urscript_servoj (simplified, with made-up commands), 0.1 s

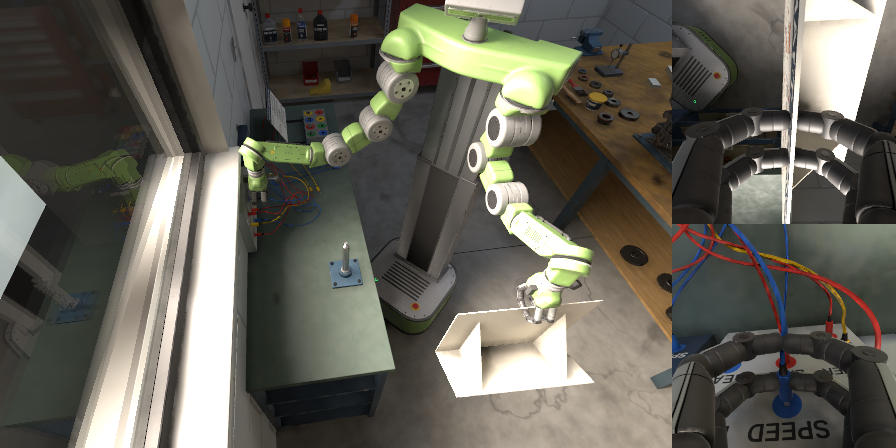R joints 34 22 25 62 130 135 51, 512 -494 177, 4 -3 -100, 72 70 0, 0, tips 19 -7 130, 18 6 129, -18 10 129, -18 -11 129. L joints 46 -19 91 44 114 154 -66, 365 492 280, 0 1 -100, 70 72 1, 0, tips 18 13 129, 18 -2 128, -18 -2 129, -18 13 129. Torso joints 803. Base. Camera 1071 376 1250, -48 -41 -78, -64 77 -1
right: servoj([0.6011, 0.3800, 0.4387, 1.0818, 2.2627, 2.3487, 0.8929])
right: rq_move(255)
right: set_thumb([0.019, -0.007, 0.130])
right: set_index([0.018, 0.006, 0.129])
right: set_middle([-0.018, 0.010, 0.129])
right: set_ring([-0.018, -0.011, 0.129])
left: servoj([0.8042, -0.3352, 1.5903, 0.7644, 1.9977, 2.6937, -1.1504])
left: rq_move(255)
left: set_thumb([0.018, 0.013, 0.129])
left: set_index([0.018, -0.002, 0.128])
left: set_middle([-0.018, -0.002, 0.129])
left: set_ring([-0.018, 0.013, 0.129])
set_torso([0.803])
set_base([0.000, 0.000, 0.0000])

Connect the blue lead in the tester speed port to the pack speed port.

right: servoj([0.6029, 0.4108, 0.4195, 1.0606, 2.2777, 2.3267, 0.9056])
right: set_thumb([0.018, 0.013, 0.113])
right: set_index([0.018, -0.024, 0.102])
right: set_middle([-0.018, -0.019, 0.106])
right: set_ring([-0.018, 0.019, 0.105])
left: servoj([0.8025, -0.3373, 1.5913, 0.7686, 1.9978, 2.6931, -1.1484])
left: set_thumb([0.018, 0.002, 0.122])
left: set_index([0.018, 0.014, 0.115])
left: set_middle([-0.018, 0.014, 0.116])
left: set_ring([-0.018, -0.005, 0.116])
